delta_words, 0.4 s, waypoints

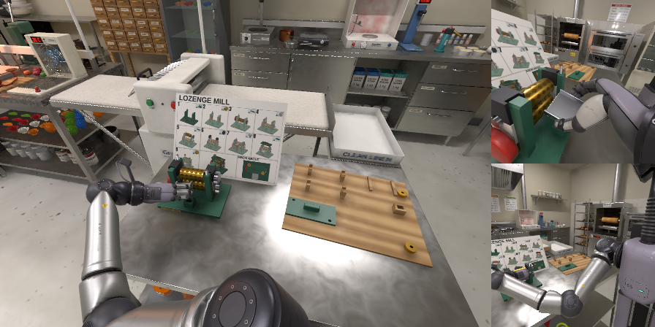R -198 498 466, 32 70 64, 95 -22 -24, 51, tips 12 7 104, 20 71 105, 5 71 105, -8 36 47. Base. Head -78 40. Camera 603, 0 64 76, 100 0 0

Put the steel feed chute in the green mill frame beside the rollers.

R left 3 down 3 near 3 close 15t502519498i500492499m500492499r500500501 B500500500
